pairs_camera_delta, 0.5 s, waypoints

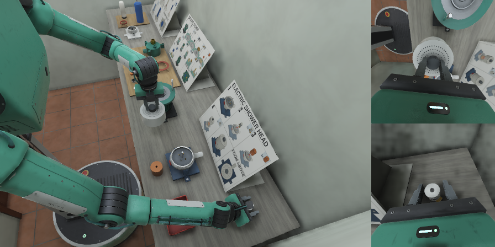R 277 345 867, 76 10 64, 36 75 -55, 51. L -147 -74 909, -3 60 80, 98 -14 13, 33. Base. Camera 915, 3 -59 -81

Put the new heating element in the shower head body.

R: position x=+0 y=+0 z=-1 grip=-50 | L: position x=+0 y=+0 z=+0 grip=-33 | base forward=+0 left=+0 turn_left=+0.0
